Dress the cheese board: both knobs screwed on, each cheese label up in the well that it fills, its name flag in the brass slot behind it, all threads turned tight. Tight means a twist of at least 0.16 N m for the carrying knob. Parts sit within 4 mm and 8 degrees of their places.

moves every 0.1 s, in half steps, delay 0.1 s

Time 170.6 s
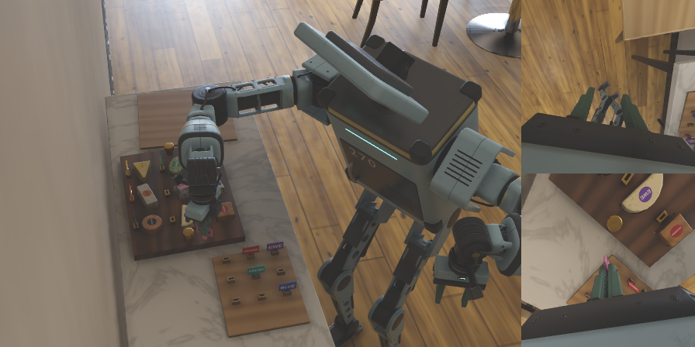C543 R465834554500600499543501590003e467788630 L612819484500600500401500515048e688780492

R438500609502550501500
R436500608500552500500
R436500608500550500500
R436502608500550500500
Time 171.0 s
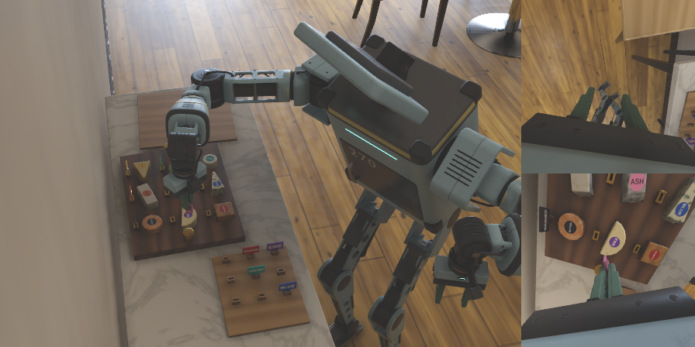C543 R452834577500600500574501567003e465788652 L612819484500600500401500515048e688780492

R437504606500550500500e515490588
R441506602500548500500
R454518581500538500500
R468532554500526500500
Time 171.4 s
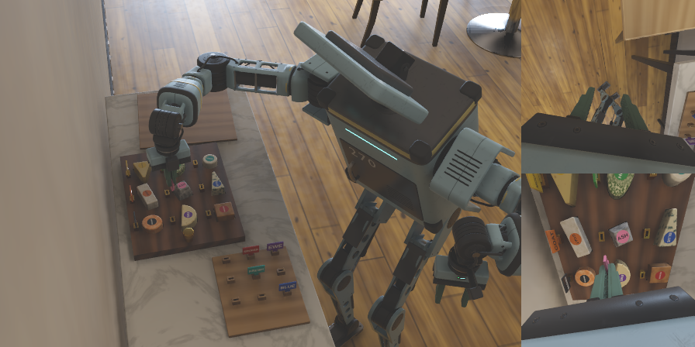C543 R439835600500600499593500536003e468787671 L612819484500600500401500515048e688780492

R484524526502514501500
R495508507
R500500500
R500500500
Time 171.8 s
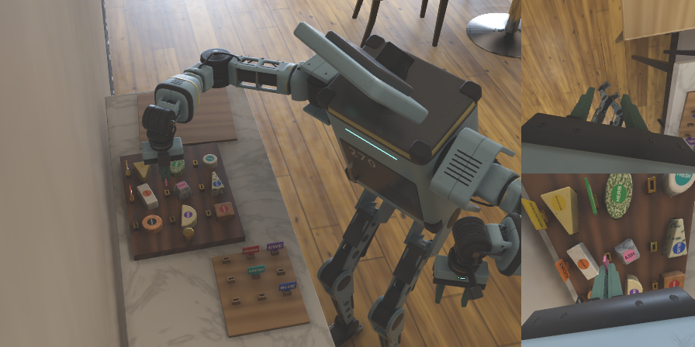C543 R434839607500600500597500524003e470788675 L612819484500600500401500515048e688780492

R500502500
R500516500
R500528500501498498500
R500530500
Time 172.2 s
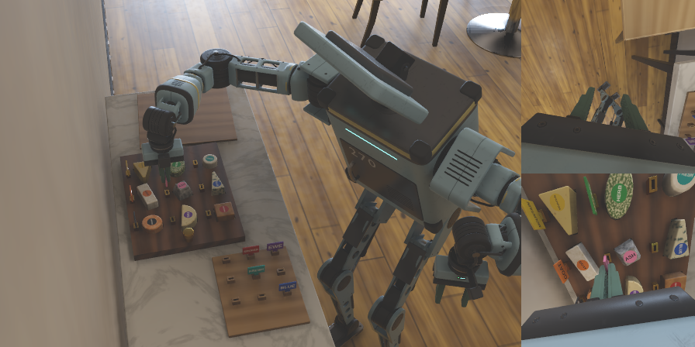C543 R434842607500600500597500524003e470788676 L612819484500600500401500515048e688780492

R500526500
R500522500
R500520500
R500520500
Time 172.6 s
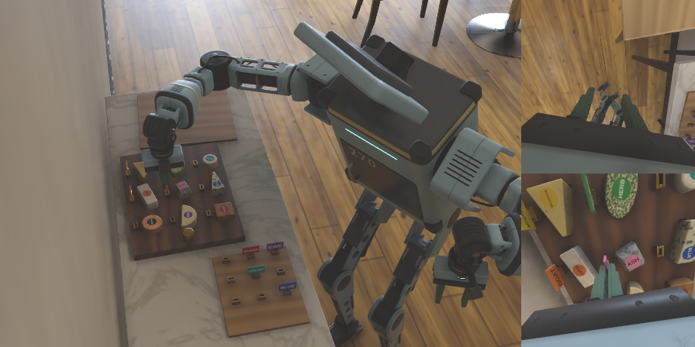C543 R434847607500600500597500525003e470790675 L612819484500600500401500515048e688780492

R500520500
hold
hold
R500500500
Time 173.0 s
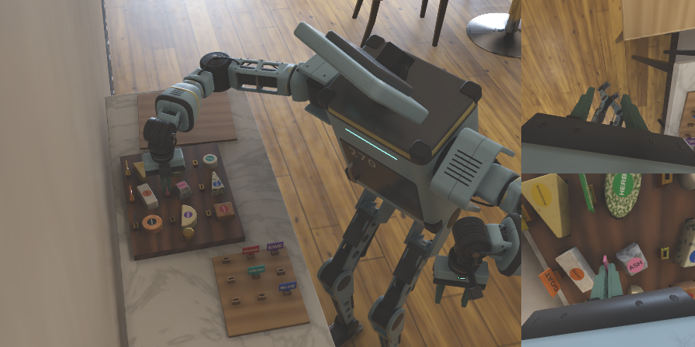C543 R434850607500600500597500525003e470791675 L612819484500600500401500515048e688780492

hold
R500500500500500500513
hold
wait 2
R500494500
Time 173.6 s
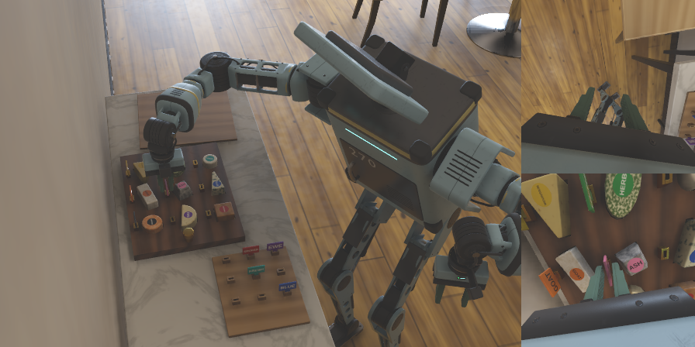C543 R434850607500600500597500525016e470791675 L612819484500600500401500515048e688780492

R500464500
R508434495499494502500
R555448464500468500500
R606482432500442500503e491494473
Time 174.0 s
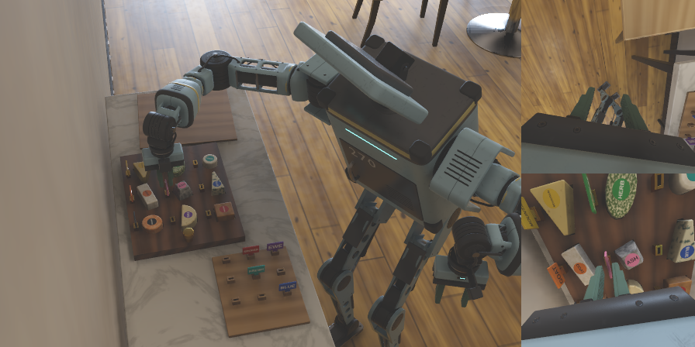C543 R435843607500600500596500526016e470789675 L612819484500600500401500515048e688780492

R624500419500434500500
R615500425500436500500
R612502428501438498500
R610500427501440498500
